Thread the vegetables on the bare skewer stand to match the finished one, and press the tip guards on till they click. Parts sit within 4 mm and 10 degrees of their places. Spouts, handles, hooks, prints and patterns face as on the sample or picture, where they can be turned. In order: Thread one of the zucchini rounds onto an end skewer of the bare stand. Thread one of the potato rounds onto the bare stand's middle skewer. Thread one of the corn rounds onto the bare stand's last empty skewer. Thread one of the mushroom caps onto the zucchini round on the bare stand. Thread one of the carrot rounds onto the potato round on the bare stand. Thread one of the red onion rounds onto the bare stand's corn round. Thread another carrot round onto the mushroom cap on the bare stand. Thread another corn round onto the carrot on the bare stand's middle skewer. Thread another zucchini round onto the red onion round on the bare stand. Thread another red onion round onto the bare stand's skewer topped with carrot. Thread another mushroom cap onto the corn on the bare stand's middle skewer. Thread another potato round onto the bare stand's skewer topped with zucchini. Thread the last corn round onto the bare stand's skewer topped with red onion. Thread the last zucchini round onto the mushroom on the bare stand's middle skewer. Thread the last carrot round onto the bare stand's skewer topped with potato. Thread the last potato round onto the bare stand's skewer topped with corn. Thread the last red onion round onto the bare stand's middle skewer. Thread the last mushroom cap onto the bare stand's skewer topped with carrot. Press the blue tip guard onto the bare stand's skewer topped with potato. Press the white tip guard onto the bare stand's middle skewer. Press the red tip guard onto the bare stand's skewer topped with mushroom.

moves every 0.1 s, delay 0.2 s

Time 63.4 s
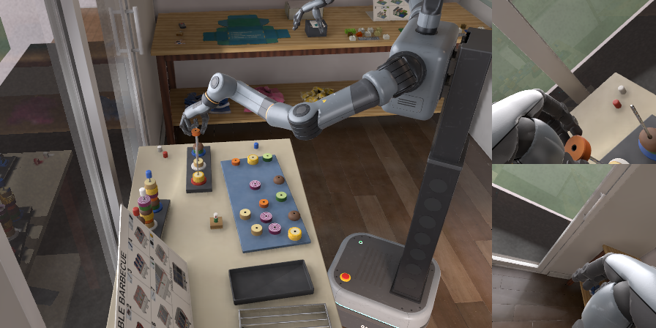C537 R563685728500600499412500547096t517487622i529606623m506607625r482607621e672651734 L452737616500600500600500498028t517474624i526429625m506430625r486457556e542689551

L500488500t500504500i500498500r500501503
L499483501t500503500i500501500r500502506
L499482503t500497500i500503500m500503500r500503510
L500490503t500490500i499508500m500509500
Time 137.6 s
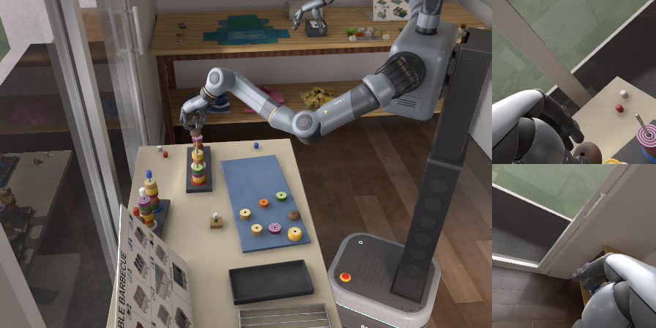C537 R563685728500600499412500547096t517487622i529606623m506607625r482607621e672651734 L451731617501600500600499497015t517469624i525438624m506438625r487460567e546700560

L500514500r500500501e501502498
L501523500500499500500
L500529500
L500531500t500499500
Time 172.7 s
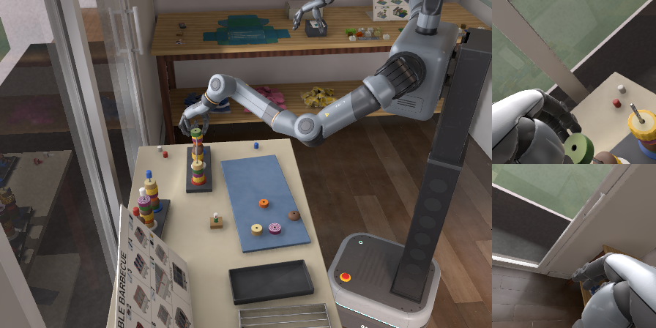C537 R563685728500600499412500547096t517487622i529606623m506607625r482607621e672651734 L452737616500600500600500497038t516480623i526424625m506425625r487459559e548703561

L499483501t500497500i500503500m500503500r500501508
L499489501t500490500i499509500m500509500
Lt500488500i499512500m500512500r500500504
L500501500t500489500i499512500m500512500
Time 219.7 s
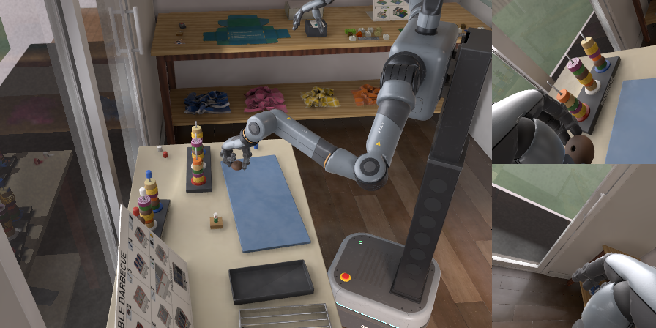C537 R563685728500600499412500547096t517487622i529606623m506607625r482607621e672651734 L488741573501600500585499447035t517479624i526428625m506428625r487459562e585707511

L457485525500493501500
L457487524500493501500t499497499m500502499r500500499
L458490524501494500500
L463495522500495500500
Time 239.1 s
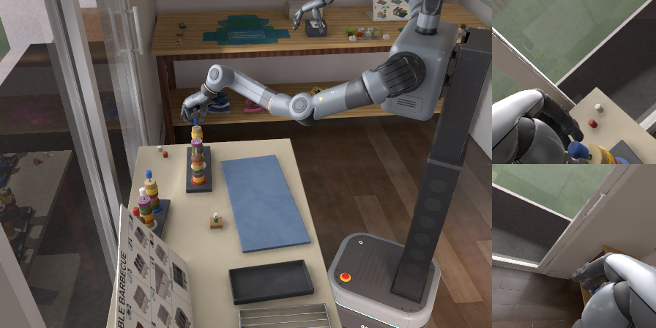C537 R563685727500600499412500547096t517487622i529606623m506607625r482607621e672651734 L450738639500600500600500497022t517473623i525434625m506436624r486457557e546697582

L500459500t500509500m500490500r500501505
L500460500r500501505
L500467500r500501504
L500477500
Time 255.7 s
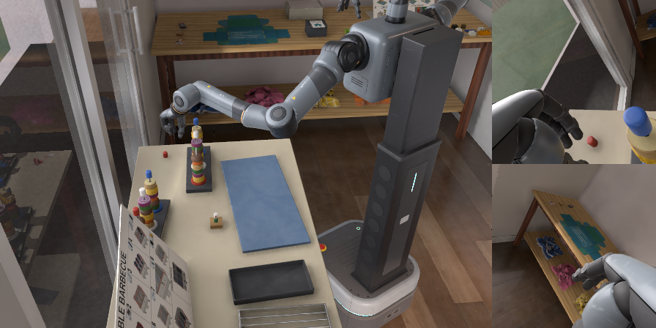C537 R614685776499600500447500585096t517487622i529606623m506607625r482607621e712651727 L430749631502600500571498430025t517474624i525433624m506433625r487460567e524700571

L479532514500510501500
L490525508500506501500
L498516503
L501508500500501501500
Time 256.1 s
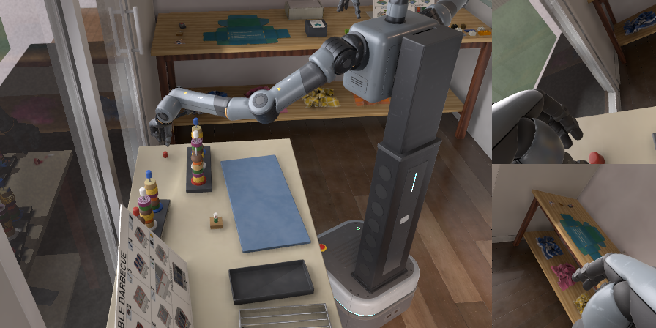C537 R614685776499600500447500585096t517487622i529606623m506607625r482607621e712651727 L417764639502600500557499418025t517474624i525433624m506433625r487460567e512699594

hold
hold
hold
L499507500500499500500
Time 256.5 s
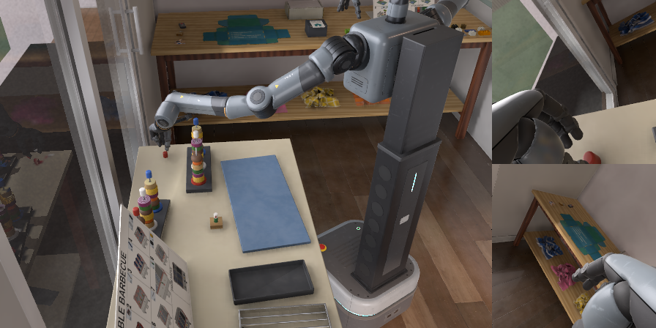C537 R615685776499600500447500585096t517487622i529606623m506607625r482607621e712651727 L416768640501600500555500416025t517474624i525433624m506433625r487460567e511699599

L499515499
L500518500
L500518500t500497500i500502500m500503500
L500514500t500495500i500504500m500506500
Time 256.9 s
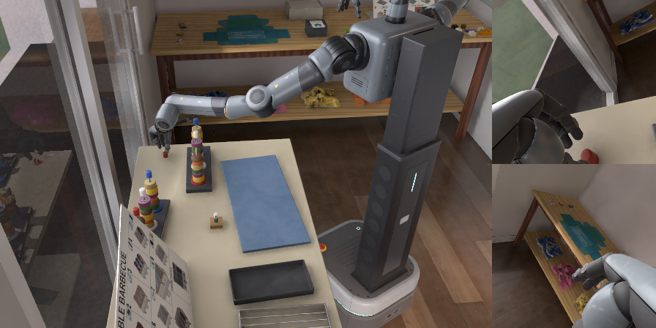C537 R615685776499600500447500585096t517487622i529606623m506607625r482607621e712651727 L416772640501600500556500417025t517474624i525433624m506433625r487460567e510699601

L500509500t500495500i500504500
L500504500t500495500i500504500m500506500
Lt500495500i500504500m500506500
Li500504500m500506500
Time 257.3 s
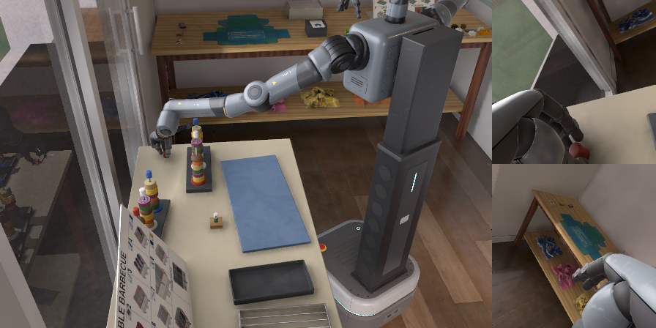C537 R614685776499600500447500585096t517487622i529606623m506607625r482607621e712651727 L416778640501600500556500417017t517470624i525436624m506438625r487460567e509698608

Lt500499500i500501500m500502499
Lt500495498i500501499m500503498
Lt501490497i500503499m500504497r500500497
L500499500t501488496i500504498m500505497
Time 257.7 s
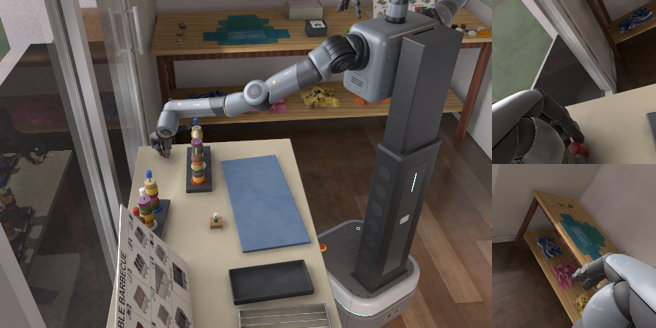C537 R615685776499600500447500585096t517487622i529606623m506607625r482607621e712651727 L416778640501600500556500417012t517469624i525439625m506441626r487460567e509698609

L500492500t501489497r500500497
L500482498i500505499m500506498r500500497
L503472494500497500500r500500497
L508465490500493500500r500500497
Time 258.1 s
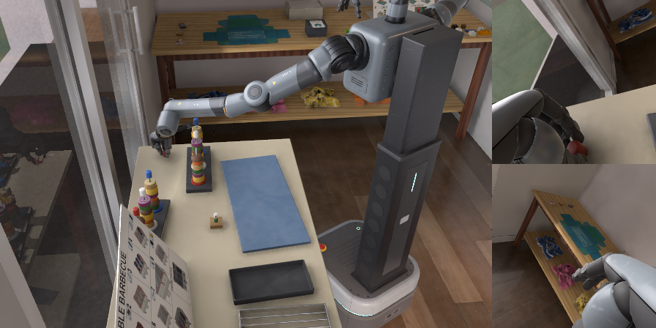C537 R614685776499600500447500585096t517487622i529606623m506607625r482607621e712651727 L416777640501600500556499417011t517467623i525439624m506441624r487460564e509699606

L516465482500491500500
L523467474501490500500r500500497
L527469469501490500500
L528470468501490500500
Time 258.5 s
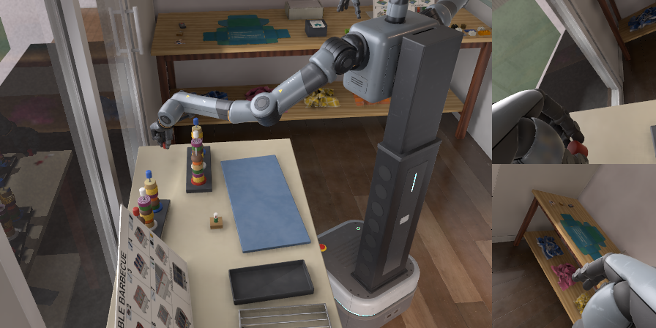C537 R614685776499600499447500585096t517487622i529606623m506607625r482607621e712651727 L419764635501600499563499422010t517467623i525439625m506441625r487460560e515701587

L527470468500490500500r500499499
L526469468500490499500
L527469468500489499500
L527470467500489499500r500499499
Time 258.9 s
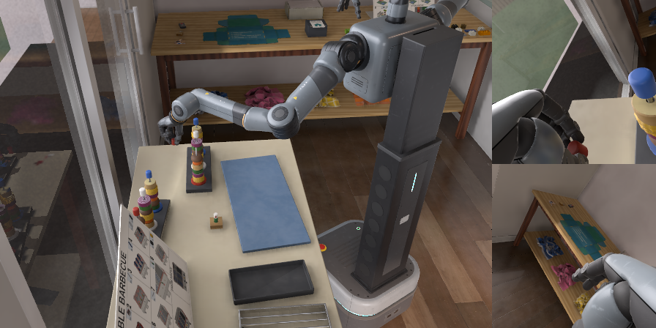C537 R614685776499600500447500585096t517487622i529606623m506607625r482607621e712651727 L431750621500600500574500433010t517467623i525439625m506441625r487460558e528698565

L528473466501490499500
L528476465500490499500
L526482466500491499500
L523489470500492500500
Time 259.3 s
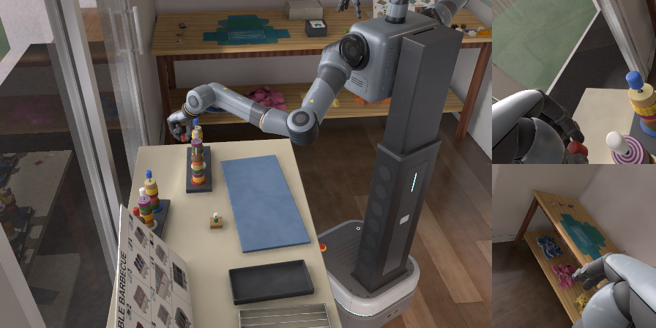C537 R615685776499600500447500585096t517487622i529606623m506607625r482607621e712651727 L443737606500600500584500446010t517467623i525439625m506441625r487458557e542695552

L516498480500495500500
L508506490
L502506496
hold
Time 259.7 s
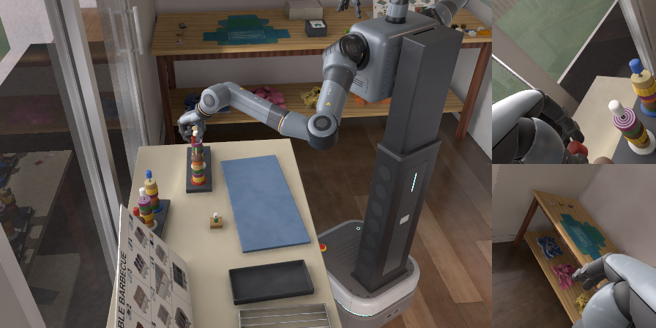C537 R615685776499600500447500585096t517487622i529606623m506607625r482607621e712651727 L453732594500600500590500456010t517467623i525439625m506441625r487458557e555695546

L500501500
hold
Lt500490497r500499500
L501502500t501484495i499508497m500508496
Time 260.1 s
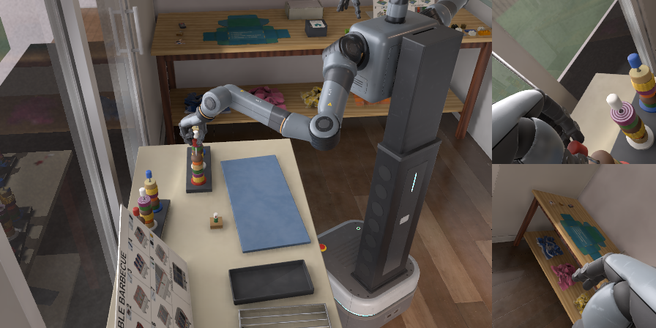C537 R614685776499600500447500585096t517487622i529606623m506607625r482607621e712651727 L453733593500600500590500456010t517467623i525439625m506441625r487458557e556695546

L501504499t501483494i499509497m500509496
L501505499t502482494
L501506500m500509496
L500506500
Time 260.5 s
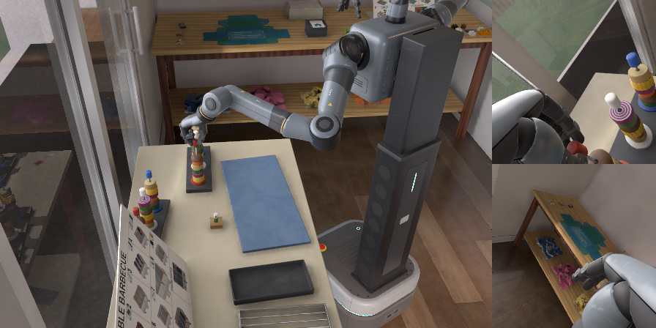C537 R615685776499600500447500585096t517487622i529606623m506607625r482607621e712651727 L454734593500600500590500456010t516467623i525440624m506442625r486457557e556696546

L500506500
L500506500
L500505500
L500505500
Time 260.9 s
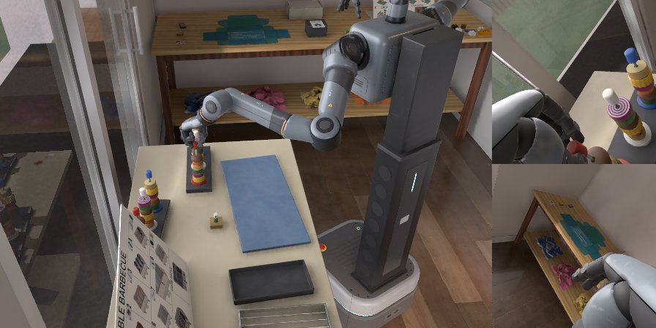C537 R615685776499600500447500585096t517487622i529606623m506607625r482607621e712651727 L454737593500600500590500456009t516467623i525439624m506442625r486457557e557697547

L500506500e500498499
L500506500
L500506500
L500506500
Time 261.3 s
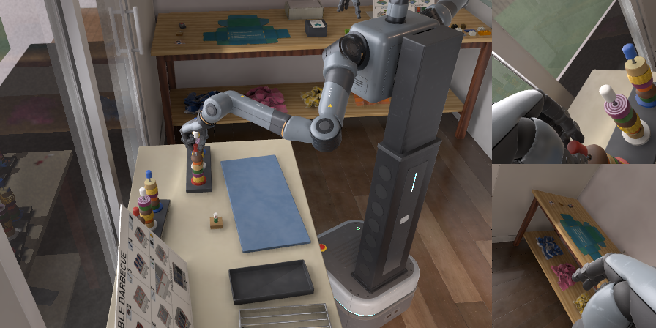C537 R614685776499600500447500585096t517487622i529606623m506607625r482607621e712651727 L454739593500600500590500456009t516466623i525440624m506442625r486457557e557697547

L500500500
hold
hold
hold
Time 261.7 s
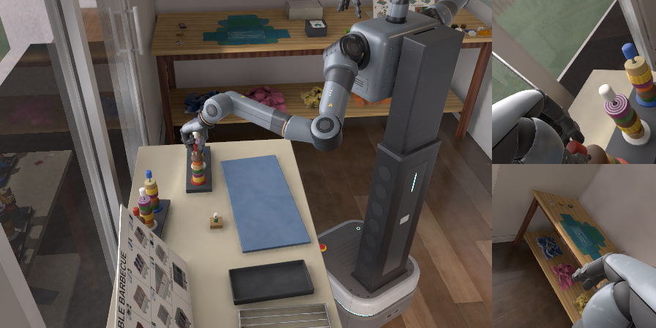C537 R615685776499600500447500585096t517487622i529606623m506607625r482607621e712651727 L454739593500600500590500456009t516466623i525440624m506442624r486457557e557697547

hold
hold
L500502499t504473489i499513495m500513494
L500504499t505465483i499518492m500517491
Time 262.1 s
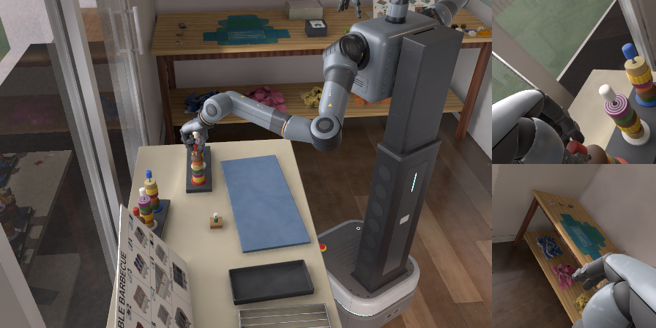C537 R615685776499600500447500585096t517487622i529606623m506607625r482607621e712651727 L454739593500600500590500456009t516466623i525440624m506442624r486457557e557697546

L500508500
L500511500t505465483m500517491
L500515500
L500518500
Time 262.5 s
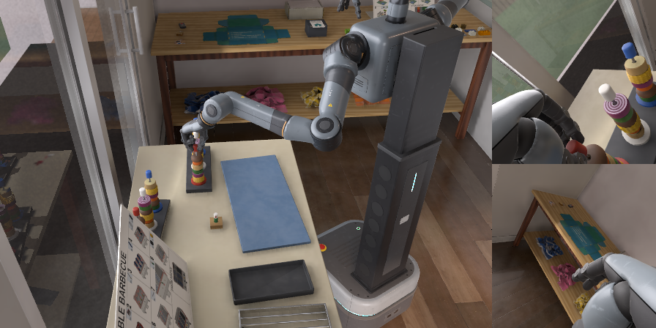C537 R615685776499600500447500585096t517487622i529606623m506607625r482607621e712651727 L454740593500600500590500456007t516465623i525441624m506442624r486457557e557697547

L500520500
L500522499
L500522499
hold
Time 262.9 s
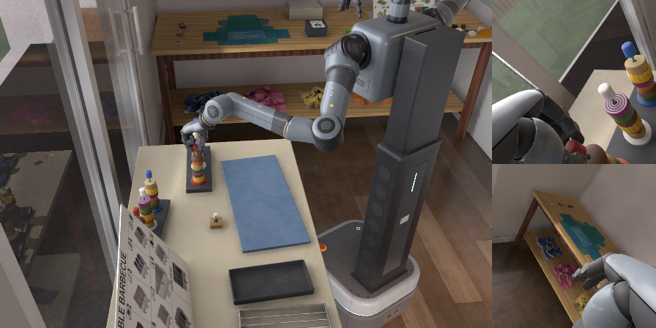C537 R616685776499600500447500585096t517487622i529606623m506607625r482607621e712651727 L454740593498600500590502456007t516465623i525441623m506443624r486457557e557698547

hold
L500513499
L500505499
L499500500
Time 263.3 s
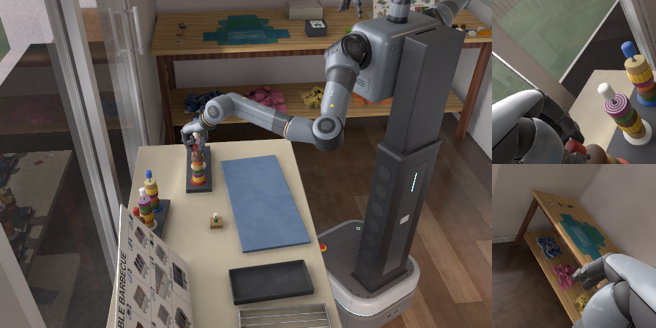C537 R616685776499600500447500585096t517487622i529606623m506607625r482607621e712651727 L454740593498600500590502456007t515465623i525441623m506443624r486457557e557698547

L500497500
L500497500
Lt506468484i499516494m500517491
hold
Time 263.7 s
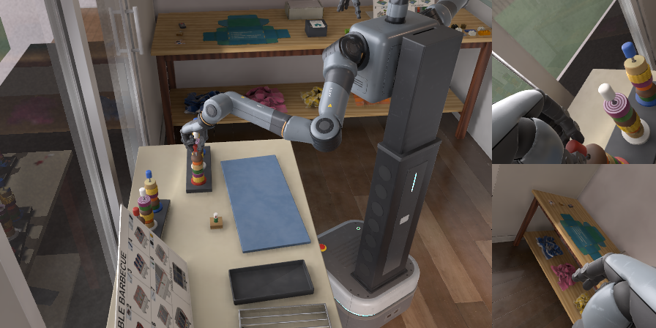C537 R614685776499600500447500585096t517487622i529606623m506607625r482607621e712651727 L454740593501600500590500456007t515465623i525440624m506442624r486457557e557697547

Lt506465482i499517493m500518490
Lt504473488i499513495m500514493
L500499500t501490497i500505499m500505498
L500501500t500501500i500499500m500499500
Lt500501500i500499500
Lt500501500i500498500m500498500
Lt500501500i500498500m500498500
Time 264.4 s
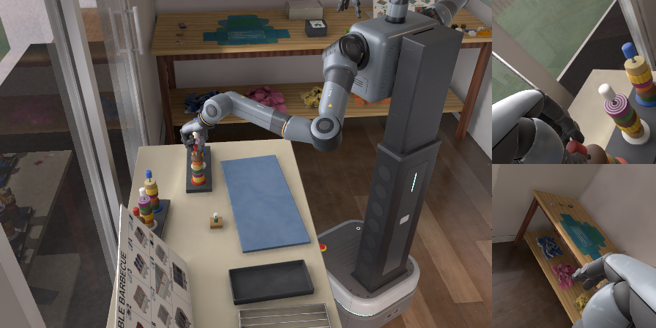C537 R615685776499600500447500585096t517487622i529606623m506607625r482607621e712651727 L454740593500600500590500456010t515467623i525439624m506441625r486457557e557697547

Lt500502500i500496500m500496500
Lt500502499
Lm500497500
Lt501501500i500499500m500498500r500501504
L500498500t501504501i500498500m500496500r500501505
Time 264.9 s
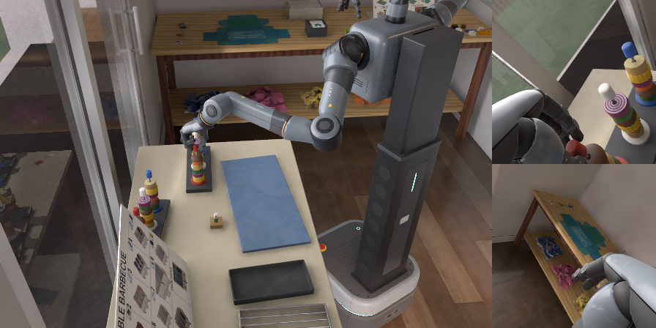C537 R615685776499600500447500585096t517487622i529606623m506607625r482607621e712651727 L454740593500600500590500456017t515469623i525435624m506437625r486457557e557697547

L500491500t501510501i501492500m500490500r500501505
L500481501t501514501i501486501m500486500r500501505
L500468501t500513500m500488500r500501505
L500459500500500499500t500508500i501493500r500501504
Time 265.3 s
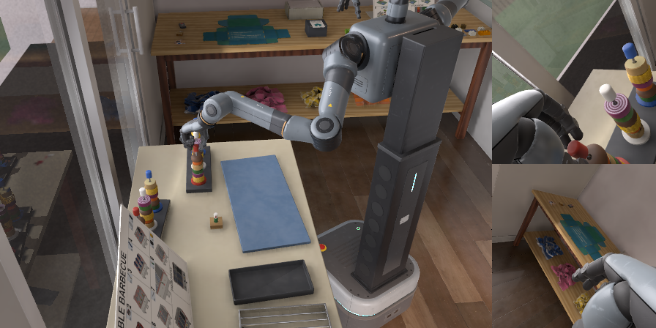C537 R614685776499600500447500585096t517487622i529606623m506607625r482607621e712651727 L454738593500600500590500456025t516474623i525432624m506432625r487458561e557696546

L500459500m500497500
L500466500
L500476500
L500486500
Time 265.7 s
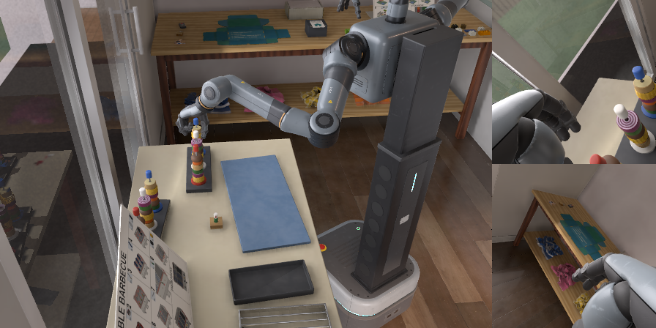C537 R615685776499600500447500585096t517487622i529606623m506607625r482607621e712651727 L454723593501600500590499456049t516486624i527421625m506420625r487460566e554692545

L500494500
hold
hold
hold
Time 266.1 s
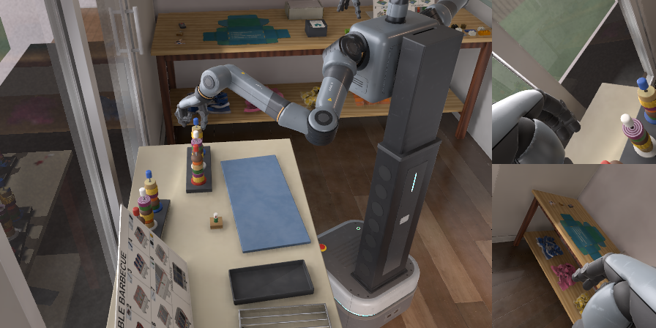C537 R614685776499600500447500585096t517487622i529606623m506607625r482607621e712651727 L454715593501600500590499456050t516486624i527420625m506420625r487460566e553690544

hold
hold
hold
hold
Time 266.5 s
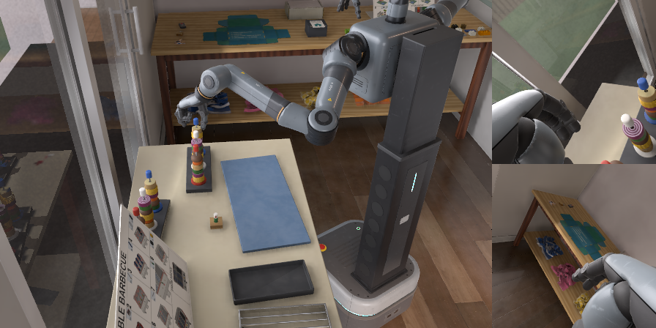C537 R614685776499600500447500585096t517487622i529606623m506607625r482607621e712651727 L454715593501600500590499456050t516486624i527420625m506420625r487460566e553690544

hold
hold
hold
hold
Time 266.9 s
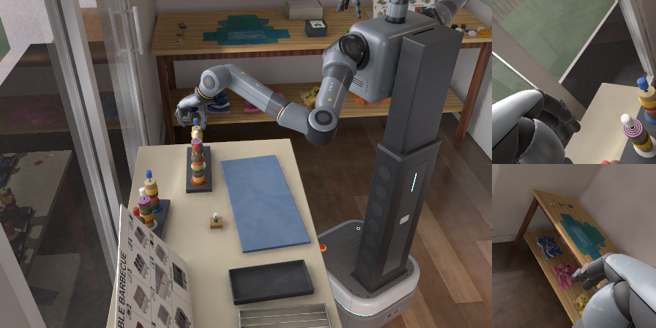C537 R614685776499600500447500585096t517487622i529606623m506607625r482607621e712651727 L454716593501600500590499456050t516486624i527420625m506420625r487460566e553690544

done
